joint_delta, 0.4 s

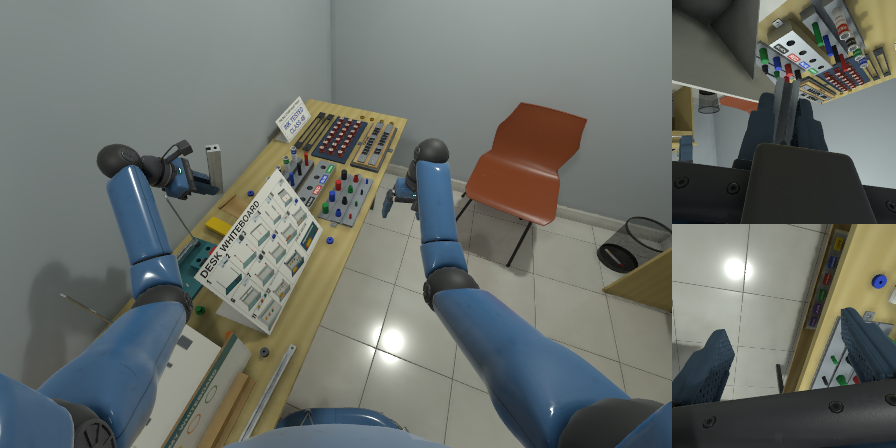R joints 1 40 72 8 -110 1, 659 -197 231, 4 12 -99, -2 99 12, 94. L joints 25 38 83 39 -101 98, 678 342 325, 47 -46 -75, 87 39 30, 20. Torso joints 708. Base. Head 0 52. Camera 107 0 878, 62 0 -78, 0 -100 0

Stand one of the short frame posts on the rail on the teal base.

R500500501500500500500 L567506481501488613490 B500500500 E500500
